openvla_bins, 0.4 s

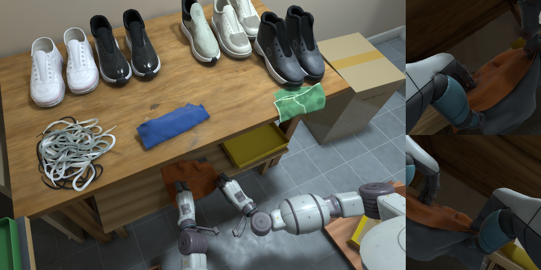R 70 211 1210, -44 -19 88, -34 -87 -36, 0, tips 21 43 153, 30 61 155, 5 65 155. L -86 258 1199, -20 -8 98, 22 97 13, 58, tips 21 -18 154, 30 -97 155, 6 -97 154. Base. Camera 1495, 1 -56 -83

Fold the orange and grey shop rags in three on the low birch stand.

128 128 128 128 128 128 1 128 128 128 128 128 128 128 128 128 127 125 131 150 122 133 67 128 119 128 128 134 128 128 133 128 128 128 128
